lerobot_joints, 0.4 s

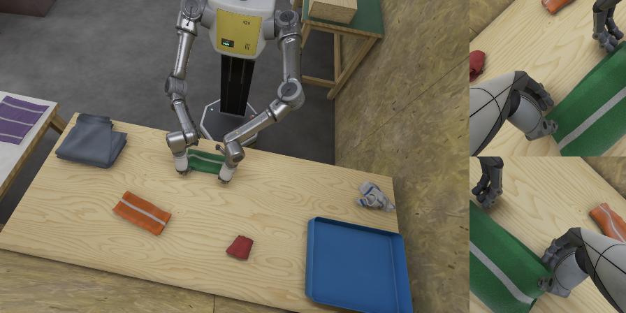R joints 48 13 -26 66 31 -89 24, 729 -129 49, -40 0 -92, 90 16 -40, 31, tips 15 28 134, 26 74 135, 7 76 135, -11 74 131. L joints 82 29 -101 69 87 -49 52, 732 71 49, -40 0 -91, -90 18 40, 30, tips 15 -28 134, 25 -75 136, 6 -73 135, -11 -73 132. Torso joints 770. Base. Camera 1150 116 1150, -43 -1 -90, -18 98 8
{"right_j1.pos": 48.2, "right_j2.pos": 13.3, "right_j3.pos": -26.1, "right_j4.pos": 66.5, "right_j5.pos": 31.4, "right_j6.pos": -88.7, "right_j7.pos": 24.0, "right_grip.pos": 29, "right_thumb_x.pos": 14.9, "right_thumb_y.pos": 28.0, "right_thumb_z.pos": 133.9, "right_index_x.pos": 26.1, "right_index_y.pos": 73.8, "right_index_z.pos": 135.0, "right_middle_x.pos": 6.6, "right_middle_y.pos": 75.5, "right_middle_z.pos": 135.3, "right_ring_x.pos": -11.3, "right_ring_y.pos": 73.8, "right_ring_z.pos": 131.4, "left_j1.pos": 81.5, "left_j2.pos": 28.5, "left_j3.pos": -100.9, "left_j4.pos": 69.3, "left_j5.pos": 87.1, "left_j6.pos": -48.7, "left_j7.pos": 51.6, "left_grip.pos": 29, "left_thumb_x.pos": 14.8, "left_thumb_y.pos": -28.0, "left_thumb_z.pos": 134.2, "left_index_x.pos": 25.0, "left_index_y.pos": -74.8, "left_index_z.pos": 136.4, "left_middle_x.pos": 6.5, "left_middle_y.pos": -73.4, "left_middle_z.pos": 135.3, "left_ring_x.pos": -11.5, "left_ring_y.pos": -72.9, "left_ring_z.pos": 132.0, "t1.pos": 770.1, "forward.pos": 0.0, "left.pos": 0.0, "turn_left.pos": 0.0}

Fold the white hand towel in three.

{"right_j1.pos": 48.8, "right_j2.pos": 13.1, "right_j3.pos": -26.1, "right_j4.pos": 65.3, "right_j5.pos": 31.6, "right_j6.pos": -88.4, "right_j7.pos": 24.0, "right_grip.pos": 34, "right_thumb_x.pos": 13.9, "right_thumb_y.pos": 24.9, "right_thumb_z.pos": 133.9, "right_index_x.pos": 25.1, "right_index_y.pos": 76.1, "right_index_z.pos": 135.1, "right_middle_x.pos": 6.6, "right_middle_y.pos": 77.1, "right_middle_z.pos": 135.2, "right_ring_x.pos": -11.3, "right_ring_y.pos": 75.9, "right_ring_z.pos": 131.4, "left_j1.pos": 81.4, "left_j2.pos": 28.1, "left_j3.pos": -100.7, "left_j4.pos": 68.2, "left_j5.pos": 87.5, "left_j6.pos": -48.9, "left_j7.pos": 51.0, "left_grip.pos": 34, "left_thumb_x.pos": 13.8, "left_thumb_y.pos": -25.0, "left_thumb_z.pos": 134.2, "left_index_x.pos": 24.9, "left_index_y.pos": -76.1, "left_index_z.pos": 135.3, "left_middle_x.pos": 6.5, "left_middle_y.pos": -76.4, "left_middle_z.pos": 135.3, "left_ring_x.pos": -11.5, "left_ring_y.pos": -76.7, "left_ring_z.pos": 130.8, "t1.pos": 770.1, "forward.pos": 0.0, "left.pos": 0.2, "turn_left.pos": 0.0}
